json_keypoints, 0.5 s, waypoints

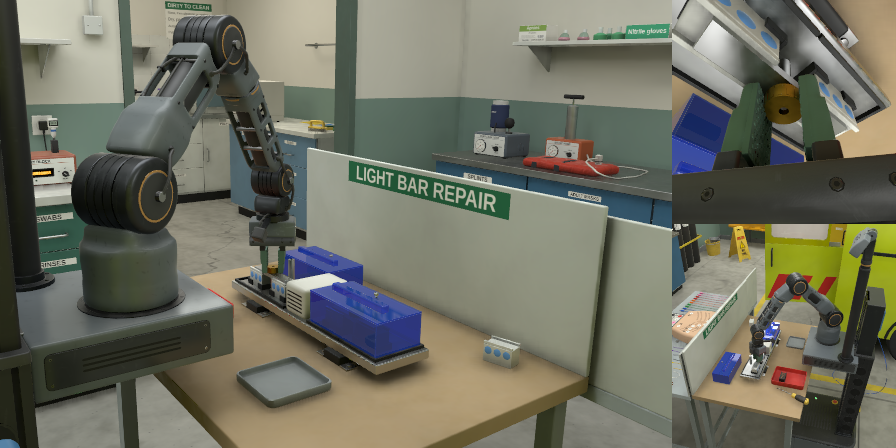R 438 224 93, 0 0 -100, -82 57 0, 23. Base. Camera -240 -952 513, 57 79 -23, 82 -58 2
{"arm": {"points": [437.5, 224.3, 213.4, 455.5, 211.8, 93.4, 419.9, 236.5, 93.4]}, "base": [0.0, 0.0, 0.000]}

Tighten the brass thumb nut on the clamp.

{"arm": {"points": [437.7, 223.7, 214.8, 463.8, 215.3, 94.9, 412.2, 232.4, 94.8]}, "base": [0.1, 0.0, 0.000]}
